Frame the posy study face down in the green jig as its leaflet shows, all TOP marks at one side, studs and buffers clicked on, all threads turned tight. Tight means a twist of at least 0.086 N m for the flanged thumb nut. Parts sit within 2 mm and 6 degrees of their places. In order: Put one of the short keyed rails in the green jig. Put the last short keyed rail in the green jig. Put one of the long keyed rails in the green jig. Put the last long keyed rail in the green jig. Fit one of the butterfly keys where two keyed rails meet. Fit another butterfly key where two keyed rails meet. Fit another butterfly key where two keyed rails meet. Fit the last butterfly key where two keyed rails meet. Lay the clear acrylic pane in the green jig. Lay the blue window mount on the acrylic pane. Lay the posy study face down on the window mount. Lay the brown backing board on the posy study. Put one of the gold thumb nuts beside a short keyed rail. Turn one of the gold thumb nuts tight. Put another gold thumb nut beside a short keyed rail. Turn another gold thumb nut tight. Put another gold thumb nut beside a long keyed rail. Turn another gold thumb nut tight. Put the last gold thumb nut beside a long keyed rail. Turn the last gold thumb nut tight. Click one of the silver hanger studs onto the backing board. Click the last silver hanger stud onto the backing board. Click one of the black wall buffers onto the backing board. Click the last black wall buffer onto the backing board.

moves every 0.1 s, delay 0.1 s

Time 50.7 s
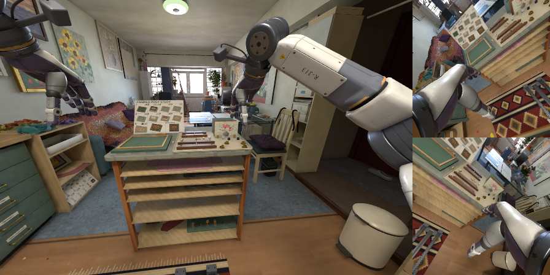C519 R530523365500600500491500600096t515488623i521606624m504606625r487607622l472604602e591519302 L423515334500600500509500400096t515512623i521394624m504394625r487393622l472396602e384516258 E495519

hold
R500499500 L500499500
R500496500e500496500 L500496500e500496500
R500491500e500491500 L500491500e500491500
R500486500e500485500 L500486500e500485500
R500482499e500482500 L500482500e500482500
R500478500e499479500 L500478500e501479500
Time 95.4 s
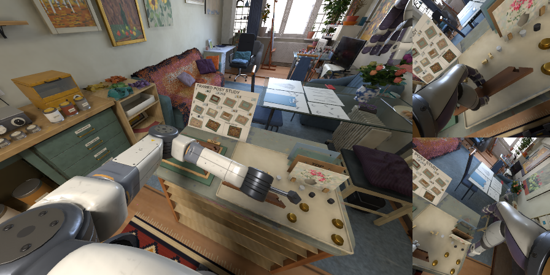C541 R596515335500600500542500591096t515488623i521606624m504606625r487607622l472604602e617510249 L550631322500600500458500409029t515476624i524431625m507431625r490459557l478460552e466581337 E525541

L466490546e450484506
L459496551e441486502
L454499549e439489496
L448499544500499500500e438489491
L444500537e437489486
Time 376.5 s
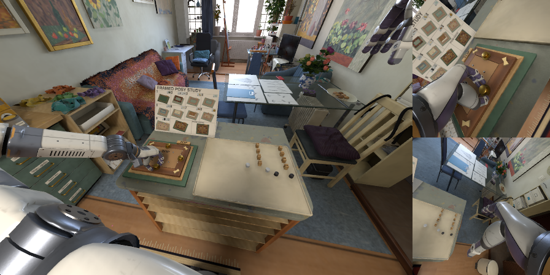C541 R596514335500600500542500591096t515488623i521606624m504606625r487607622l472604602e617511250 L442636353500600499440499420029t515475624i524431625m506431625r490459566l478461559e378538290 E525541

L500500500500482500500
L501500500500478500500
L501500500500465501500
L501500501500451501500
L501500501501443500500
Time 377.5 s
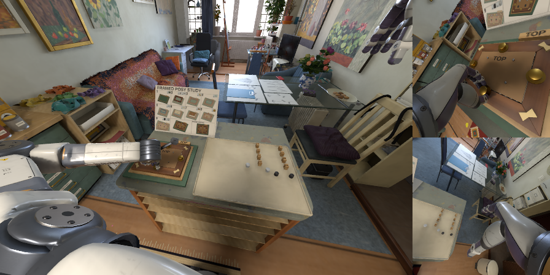C541 R596514335500600500542500591096t515488623i521606624m504606625r487607622l472604602e617511250 L442636353501600501564500423021t515472625i524435625m506436625r490459566l478461559e384569304 E525541

L500500499499479501500t501501500i500506500m499500500
Lt500495499i499502499m500502499
L501501499t501489497i499504498m500505497r500500498l501500498
L501501499499500500500t501488497r500500497
Lt501490498i499505498l501500497
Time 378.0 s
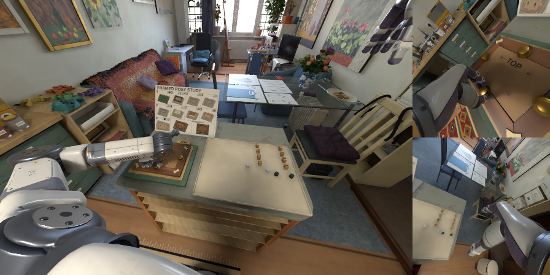C541 R596514335500600500542500591096t515488623i521606624m504606625r487607622l472604602e617511250 L442635353500600500591500458018t515471624i524439626m506437625r490459565l478461559e391578309 E525541

L500500499499509500500r500500497
L500500499499522500500m499506498r500500497l501500498
L500501499500537500500l501500498
L499501499500550499500r500500497l500500498
L499500499500557499500t500490497i499506498l500500498
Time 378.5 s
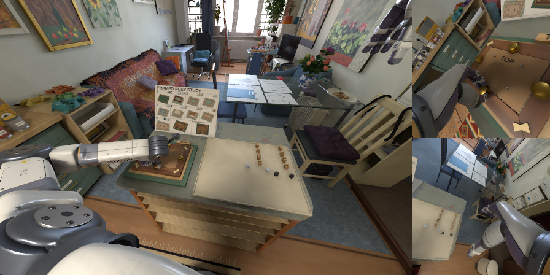C541 R596514335500600500542500591096t515488623i521606624m504606625r487607622l472604602e617511250 L442636353500600499576500434016t516470624i524439625m506438625r490460561l479461555e386572305 E525541

L499501499500559499500t499488496i499507498r500499497l500500498
L500501499500558500500t499487496m500506498l500499498
L499501499500557499500r500499498
L499501499500548499500r500499498l500499499e496468484
L499500499500534499500l500499499
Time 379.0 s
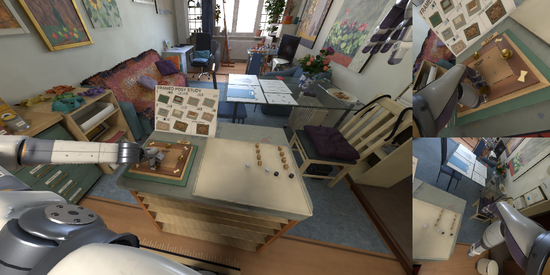C541 R596514335500600500542500591096t515488623i521606624m504606625r487607622l472604602e617511250 L442636353499600499484499401016t516469624i524439625m506438625r490459557l478460552e377546291 E525541

L499501500500524499500
L499501500500519499500r500498499l500499499
L499501500500518499500
L499501499499518500500
L499501500499518500500e509484511
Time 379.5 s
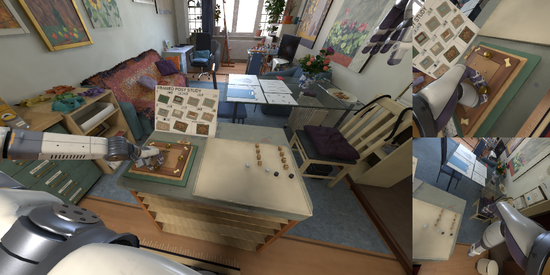C541 R596515335500600500542500591096t515488623i521606624m504606625r487607622l472604602e617511250 L442636353500600500442500419016t515469624i524439625m506438625r490457556l478458551e377539290 E525541

L499501500500517500500
L498500500500515500500
L499501500500514500500
L499501500500514499500
L499501500500514499500
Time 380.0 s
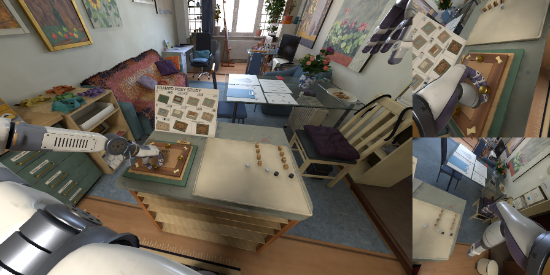C541 R596514335500600500542500591096t515488623i521606624m504606625r487607622l472604602e617511250 L442636353499600500421499439016t516469624i524439625m506438625r490457556l478458551e379536293 E525541

L499501500499515500500
L500500500499515500500
L500500500500515500500
L499501500500528500500
L499501501500545500500t499488496
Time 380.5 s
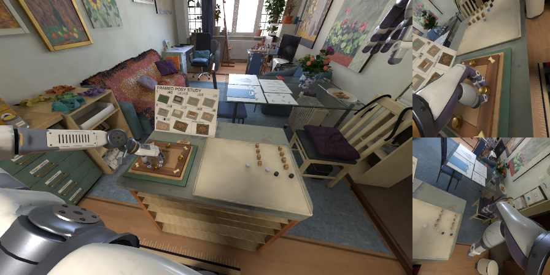C541 R596514335500600500542500591096t515488623i521606624m504606625r487607622l472604602e617511250 L442636353500600500408500461016t516469624i524439625m506438625r490457556l478458551e377544291 E525541

L500501501500556500500
L500501501500559500500
L500500501499552500500
L500500501499542500500t499489497m500506498
L500500501500525501500t500496499i499503499m500502499
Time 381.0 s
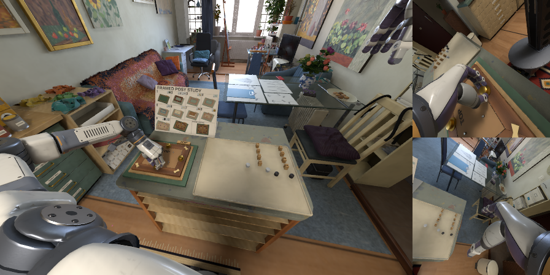C541 R596514335500600500542500591096t515488623i521606624m504606625r487607622l472604602e617511250 L442636353501600500412501548016t515470624i524439625m506438625r490457556l478458551e383566302 E525541

L500500501500510501500t500501500i500499500m500499500
L500500501500502501500t500503500i500497500m500497500
Lt500504500i500495500m500495500
Lt500504500
Lt500502500i500496500m500496500r500501501l500500501
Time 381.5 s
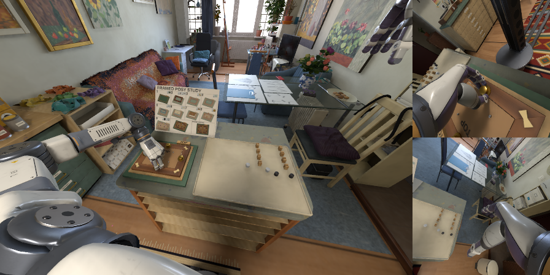C541 R596514335500600500542500591096t515488623i521606624m504606625r487607622l472604602e617511250 L442636354500600499425501566022t515473624i524436625m506435625r490457556l478458551e386572306 E525541

Li500497500r500502504l500502504
L500500499500499500500l500501503
L500500499500489500500r500502506l500501504
L499500500500475500500r500501504l501500503
L499500500500460500500i499500500r500500504
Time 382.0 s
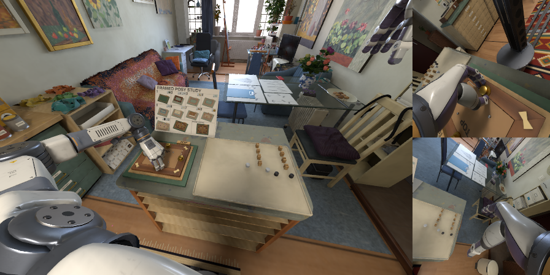C541 R596514335500600500542500591096t515488623i521606624m504606625r487607622l472604602e617511250 L442636353500600499424501565028t515475624i524431625m506431625r490459559l478459554e385571305 E525541

L500500499500448500500t500501500r500500503l500500502
L500500499500442500500l500500502
L500499499501442500500r500500502
L500499499501455500500l501501502
L500499500501473499500
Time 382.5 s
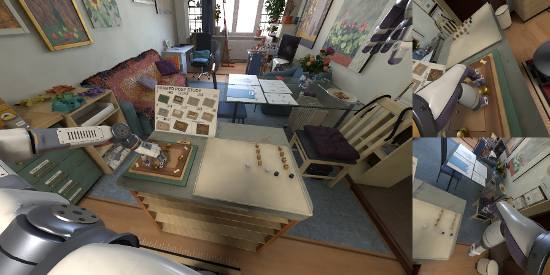C541 R596514335500600500542500591096t515488623i521606624m504606625r487607622l472604602e617511250 L442636353499600499402499480029t515475624i523431625m506431625r490460565l478460558e378548294 E525541

L500500501500483499500
L500501500500487500500
L500501500500488500500e501491499
L500500500500487500500
L500499500501487500500
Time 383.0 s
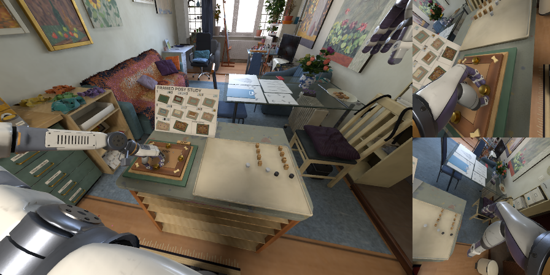C541 R596514335500600500542500591096t515488623i521606624m504606625r487607622l472604602e617511250 L442636353500600499414499449029t515475624i523431625m506431625r490459566l479461559e378540292 E525541

L500500499500487501500e508481507
L500500500500487500500e508483507
L501500499500487500500
L501500499500486500500
L500500500500484500500
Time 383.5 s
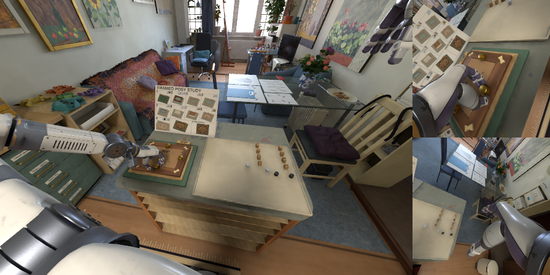C541 R596514335500600500542500591096t515488623i521606624m504606625r487607622l472604602e617511250 L442636353500600499430499429029t515475624i523431625m506431625r490459566l479461559e381533294 E525541

L500499501500483500500
L500500501500483500500
L500500501500484500500
L501500500500484500500
L500500500500478501500
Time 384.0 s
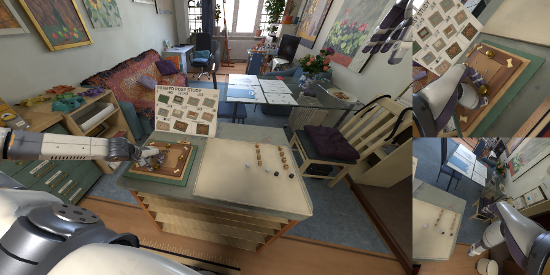C541 R596514335500600500542500591096t515488623i521606624m504606625r487607622l472604602e617511250 L442636353500600499452499412029t515475624i523431625m506431625r490459566l479461559e377540290 E525541

L501501500500463501500
L500500501500450500500
L501500501501443500500
L501500501500441501500t500496500i500505500m500505500
L501500500500441501500
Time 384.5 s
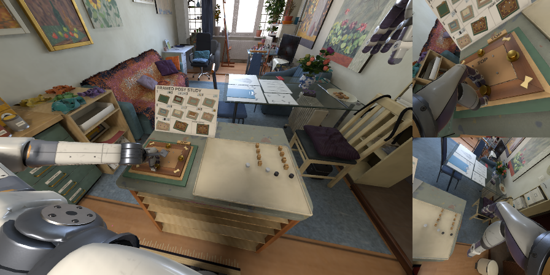C541 R596514335500600500542500591096t515488623i521606624m504606625r487607622l472604602e617511250 L442636353501600499509499400029t515475624i523431625m506431625r490459566l479461559e378554295 E525541

L500500499499443501500i500505500m500505500
L501501499499452501500t500497501i500505500m500505500
L501501499499464501500t500497500i500505500m500505500
L500501499499480501500t501500500i500501500m500501500
Lt501495498i500502499m500503498r500500499
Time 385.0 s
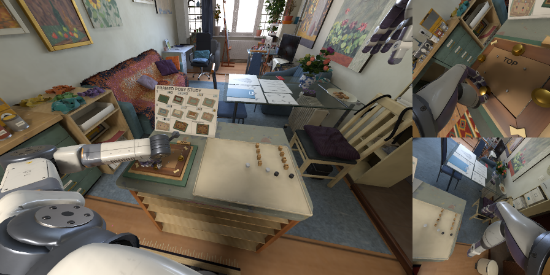C541 R596514335500600500542500591096t515488623i521606624m504606625r487607622l472604602e617511250 L442635353501600501588500453019t515472625i524438626m506437626r490459566l479461559e389577308 E525541

Lt501489497i499504498m500506497r500500497l500500497
Lt501486496i499506498m500507497
L500500499499501500500t500490497i499505498m500506497r500500497l501500497
L500500499499509500500t500488497i499507498m500507497r500500497l501499498
L500500499500521500500t501486496i499508498m500508497l501499498
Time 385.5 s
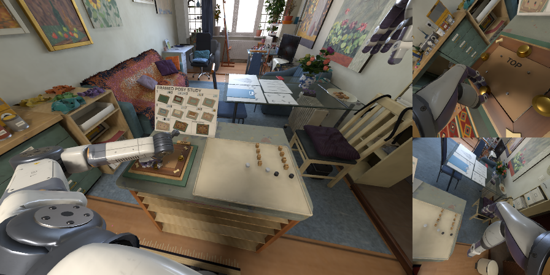C541 R596514335500600500542500591096t515488623i521606624m504606625r487607622l472604602e617511250 L442636353500600500591500458017t516470624i524438625m506438625r491459563l479461557e391579309 E525541

L500500499500534500500t501485496r499500497l500500498
L500500499500545499500t501483495i498509497m500509496l500500498
L499500499500551499500r500499497l500500498
L499500499500552500500r500499497l500499498
L499500499500553500500t500483494
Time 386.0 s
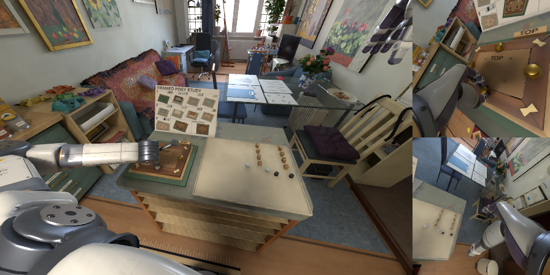C541 R596514335500600500542500591096t515488623i521606624m504606625r487607622l472604602e617511250 L442636353500600499549499413016t516470624i524439625m507438625r490459559l479460553e381564300 E525541

L499500499500552499500
L499500499500548499500r500499499l500499499
L499501499500543499500
L498501499499538499500e501480495
L498500500500529499500
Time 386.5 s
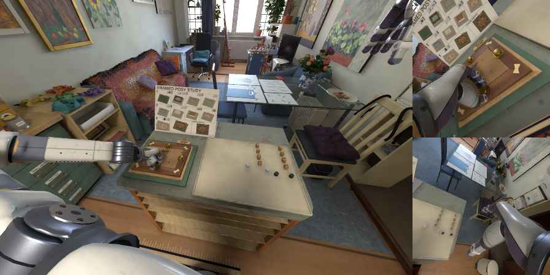C541 R596514335500600500542500591096t515488623i521606624m504606625r487607622l472604602e617511250 L442636353499600499466499406016t516469623i524439625m507437625r490458556l478458551e377542290 E525541

L499500500500520499500
L499500500500514500500
L499500500500513500500
L499500500500513500500
L498501500500513500500e509488510
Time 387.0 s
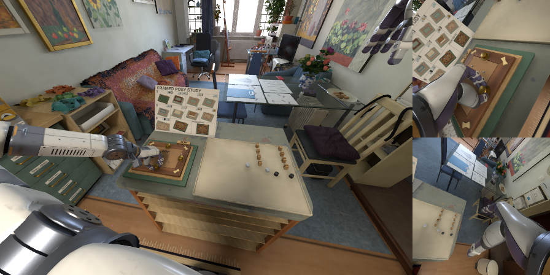C541 R596514335500600500542500591096t515488623i521606624m504606625r487607622l472604602e617511250 L442636353500600499436499423016t515469623i524439625m507437625r490458556l478458551e379536292 E525541

L498500501500512500500e501501502
L498500501500513500500
L498501501500519500500
L499501501500526500500
L499500501500531499500
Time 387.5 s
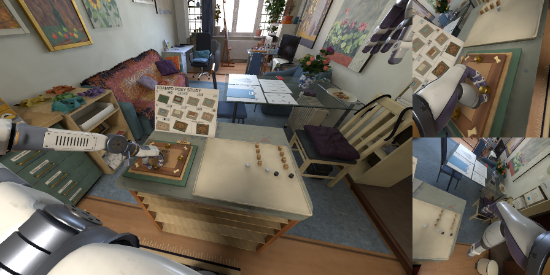C541 R596514335500600500542500591096t515488623i521606624m504606625r487607622l472604602e617511250 L442636353499600500417499444016t516468623i524438625m507437625r490458556l478458551e378538292 E525541

L499500501499536499500
L500500501499544500500
L500500500500545500500t497485495i498511496r499499499
L500500499500540499500
L499500499499528500500
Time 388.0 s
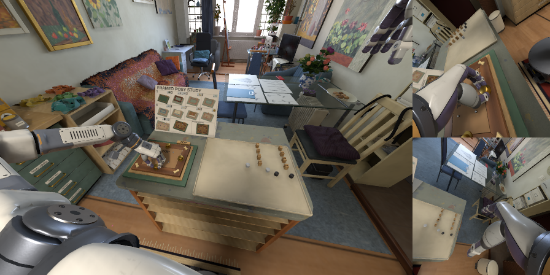C541 R596514335500600500542500591096t515488623i521606624m504606625r487607622l472604602e617511249 L442636353500600500400500507015t520469623i523437625m506440624r490458556l478458551e378555296 E525541

L499500498499514500500t491485495m500505498
hold
Lt488485495
hold
L500500499500500500500t487485495i499513496
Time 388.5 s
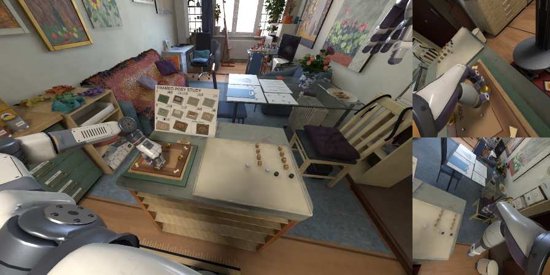C541 R596514335500600500542500591096t515488623i521606624m504606625r487607622l472604602e617511249 L442636354501600500405501532014t523468623i523437625m505441624r489457556l478458551e380562299 E525541

hold
hold
hold
Lt495487496i499510497m501503499
Lt499495499i500504499m500501500
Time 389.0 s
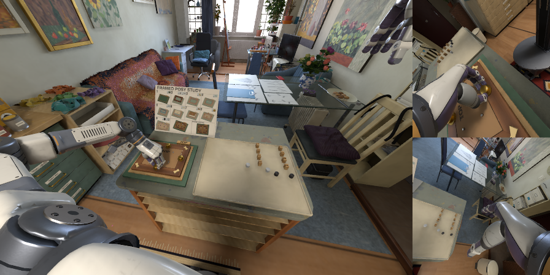C541 R596514335500600500542500591096t515488623i521606624m504606625r487607622l472604602e617511249 L442636354501600500405501531015t514469624i524437625m506441624r489457556l478458551e381562299 E525541

L499500498499501501500t503501500i500499500m500499500
L499500497t503503500i499497500m500497500
Lt502505500i499495500m500495500
L499500498t501508500i500493500m500488500r500501504l501502502
Lt499506500i500495500m501488500l501502503
Lm501493501r500502507l501502506
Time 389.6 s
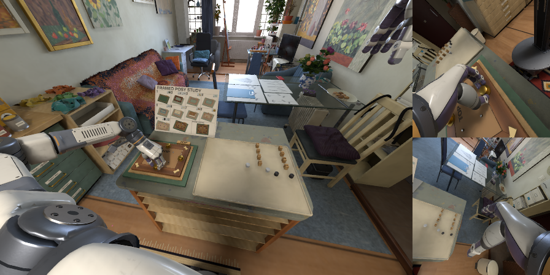C541 R596514335500600500542500591096t515488623i521606624m504606625r487607622l472604602e617511250 L442636353500600499405500532026t516475624i524431626m505435624r490458557l478459551e381562300 E525541

hold
Lm500501501r500500503l500501503
Lt499500500m500501500r500500502l500500502
Lr500500502l500500502
hold
L500495500r500500502
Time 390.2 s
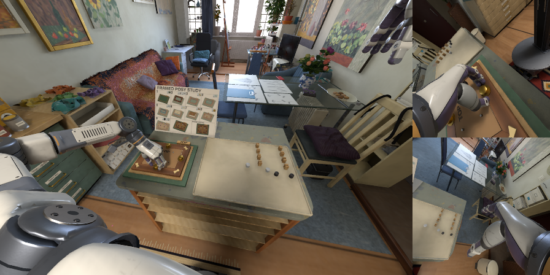C541 R596514335500600500542500591096t515488623i521606624m504606625r487607622l472604602e617511250 L442636353500600499405500532035t515478624i524429626m506428625r490459565l478461559e381562300 E525541

L501489500
L509483501500497500500
L520480501500493500500t500499500i500501500m500501500
L537484502500487500500t500496500i500503500m500502500r500500499
L552491503500482500500t500499500i500501500m500501500r500501500
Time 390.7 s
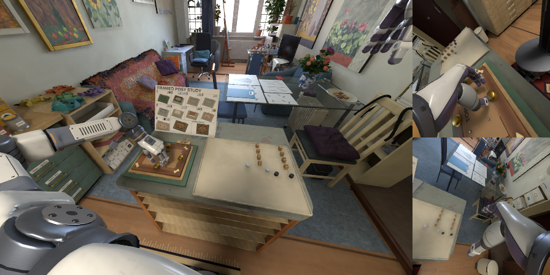C541 R596514335500600500542500591096t515488623i521606624m504606625r487607622l472604602e617511250 L447629354500600499403500526033t515478624i524429626m506429625r490459566l478461559e381561299 E525541

L562497504500479500500
L567499505501478500500i500499500m500499500
L569500505501477500500i500499500
L569500504500477500500
L569500504500476499500
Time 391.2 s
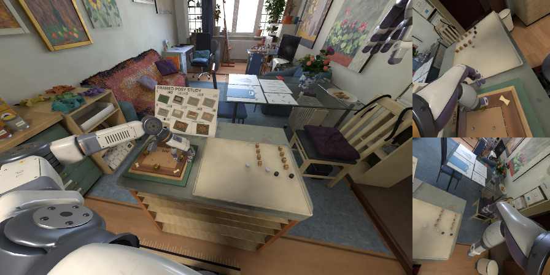C541 R596514335500600500542500591096t515488623i521606624m504606625r487607622l472604602e617511250 L476628356499600499400499493032t515477624i524430626m506429625r490460566l478461559e388574307 E525541

L568501504501476500500
L569501505501476500500
L569501505501476500500
L569501505500476500500
L569501504500476500500e571522522
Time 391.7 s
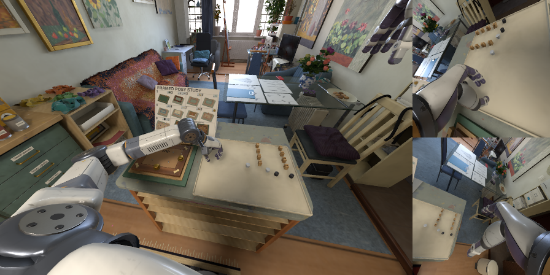C541 R596514335500600500542500591096t515488623i521606624m504606625r487607622l472604602e617511250 L515628358500600499414500449033t515477624i524429626m506429625r490460566l478461559e412591322 E525541

L569501504501476500500
L569501504501477501500
L563504504501479501500
L555508503500481501500
L538513502500486501500
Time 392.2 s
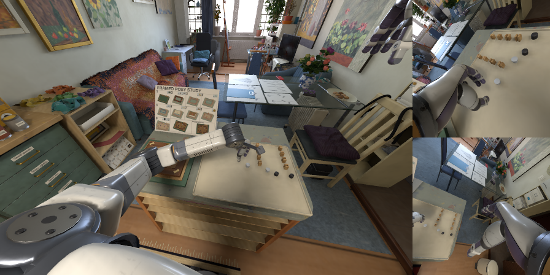C541 R596514335500600500542500591096t515488623i521606624m504606625r487607622l472604602e617511250 L549629361500600499440500420033t515477624i524429626m506429625r490460566l478461559e450600329 E525541

L522517501501492500500
L509518501501496500500
L502514500
L500508500
hold
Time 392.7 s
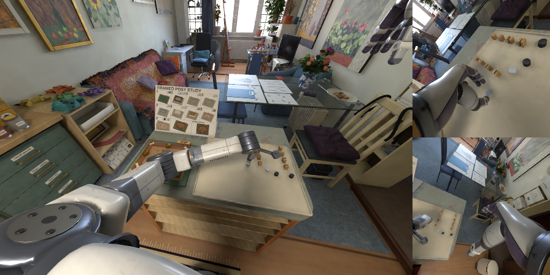C541 R596514335500600500542500591096t515488623i521606624m504606625r487607622l472604602e617511250 L558635361500600499449500414033t515477624i524429626m506429625r490460566l478461559e464603327 E525541

hold
hold
hold
L499504501
L499508501
L499514500
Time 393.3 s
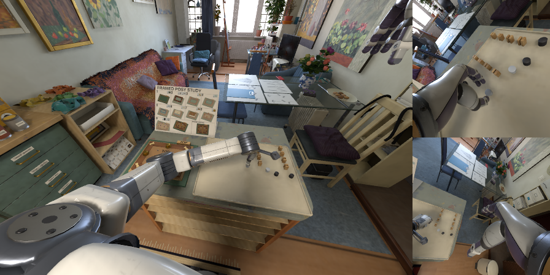C541 R596514335500600500542500591096t515488623i521606624m504606625r487607622l472604602e617511250 L558636361500600500449500414033t515477624i524429626m506429625r490460566l478461559e464603327 E525541

L500516500t500496501i500506500m500505500
L500514500
L500509500t500495500i500506500m500505500
L500505500t500494500i500506500m500505500
Lt500494500i500506500m500505500
